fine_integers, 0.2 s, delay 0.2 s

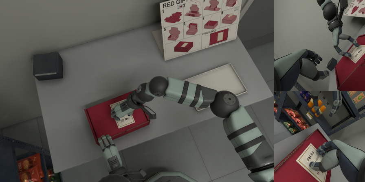R 560 18 101, 0 0 -100, 20 98 0, 36, tips 13 15 104, 17 63 105, 3 63 105, -11 64 102. L 485 128 173, 72 0 -69, -68 15 -71, 35, tips 13 -16 104, 18 -63 105, 3 -63 105, -11 -64 102. Base. Camera 334 108 1038, 29 -20 -93, -52 -85 2
55957,1844,10088,3102,31224,71,3592,1298,1477,10424,1723,6321,10518,291,6337,10505,-1063,6382,10219,48496,12784,17300,-15964,18551,-6857,3491,1262,-1565,10449,1802,-6337,10504,336,-6294,10528,-1073,-6384,10207,0,0,0

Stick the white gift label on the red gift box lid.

53346,2139,9139,3095,31225,80,3599,1303,1496,10422,1720,6329,10516,288,6359,10511,-1061,6395,10218,48408,12684,17345,-15954,18548,-6855,3487,1282,-1571,10449,1799,-6344,10502,339,-6300,10525,-1070,-6390,10203,2,15,-3
